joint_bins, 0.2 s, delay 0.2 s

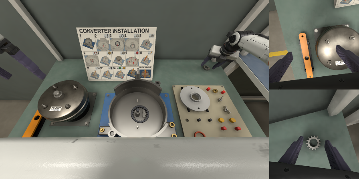R joints 77 42 -92 36 85 -57 22, 658 -519 16, 31 -14 -94, -42 -91 0, 63. L joints 75 77 -56 103 91 -109 25, 399 435 213, 0 0 -100, -1 -100 0, 128. Torso joints 332. Base. Head 0 57. Camera 140 0 513, 54 0 -84, 0 -100 0

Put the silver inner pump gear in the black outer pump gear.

128 128 128 127 128 128 128 126 128 128 128 128 128 128 128 255 128 128 128 128 128 128
